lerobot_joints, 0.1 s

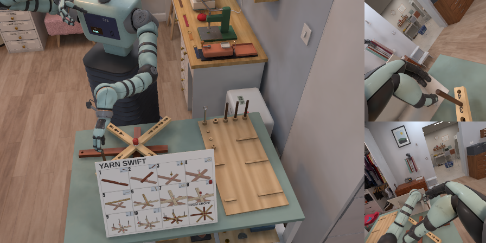R joints 109 56 -48 132 -135 73 -60, 342 71 499, -2 91 -42, 100 4 4, 81, tips 13 -10 103, 18 89 104, 3 90 105. L joints 65 38 -17 60 50 -84 51, 718 339 190, 14 5 -99, -96 -24 -15, 27, tips 13 -20 105, 20 -59 106, 5 -59 106. Torso joints 254. Base. Camera 1385 941 1185, -65 -26 -72, -36 93 -1
{"right_j1.pos": 108.8, "right_j2.pos": 56.3, "right_j3.pos": -48.2, "right_j4.pos": 132.1, "right_j5.pos": -134.9, "right_j6.pos": 73.3, "right_j7.pos": -60.2, "right_grip.pos": 100, "right_thumb_x.pos": 12.6, "right_thumb_y.pos": -10.3, "right_thumb_z.pos": 103.3, "right_index_x.pos": 17.8, "right_index_y.pos": 89.0, "right_index_z.pos": 104.3, "right_middle_x.pos": 3.4, "right_middle_y.pos": 89.6, "right_middle_z.pos": 105.3, "left_j1.pos": 64.5, "left_j2.pos": 38.0, "left_j3.pos": -16.8, "left_j4.pos": 60.5, "left_j5.pos": 49.7, "left_j6.pos": -84.2, "left_j7.pos": 50.6, "left_grip.pos": 33, "left_thumb_x.pos": 12.6, "left_thumb_y.pos": -19.8, "left_thumb_z.pos": 104.7, "left_index_x.pos": 20.2, "left_index_y.pos": -59.3, "left_index_z.pos": 105.8, "left_middle_x.pos": 5.0, "left_middle_y.pos": -58.9, "left_middle_z.pos": 105.7, "t1.pos": 253.5, "forward.pos": 0.0, "left.pos": 0.0, "turn_left.pos": 0.0}

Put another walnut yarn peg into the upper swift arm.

{"right_j1.pos": 108.9, "right_j2.pos": 56.2, "right_j3.pos": -48.2, "right_j4.pos": 132.1, "right_j5.pos": -135.0, "right_j6.pos": 73.3, "right_j7.pos": -60.2, "right_grip.pos": 100, "right_thumb_x.pos": 12.6, "right_thumb_y.pos": -10.3, "right_thumb_z.pos": 103.3, "right_index_x.pos": 17.8, "right_index_y.pos": 89.0, "right_index_z.pos": 104.3, "right_middle_x.pos": 3.4, "right_middle_y.pos": 89.6, "right_middle_z.pos": 105.3, "left_j1.pos": 61.9, "left_j2.pos": 40.7, "left_j3.pos": -14.2, "left_j4.pos": 67.6, "left_j5.pos": 53.1, "left_j6.pos": -89.2, "left_j7.pos": 52.0, "left_grip.pos": 35, "left_thumb_x.pos": 12.7, "left_thumb_y.pos": -18.9, "left_thumb_z.pos": 104.7, "left_index_x.pos": 20.2, "left_index_y.pos": -59.7, "left_index_z.pos": 106.0, "left_middle_x.pos": 5.0, "left_middle_y.pos": -59.3, "left_middle_z.pos": 105.7, "t1.pos": 253.5, "forward.pos": 0.0, "left.pos": 0.0, "turn_left.pos": 0.0}
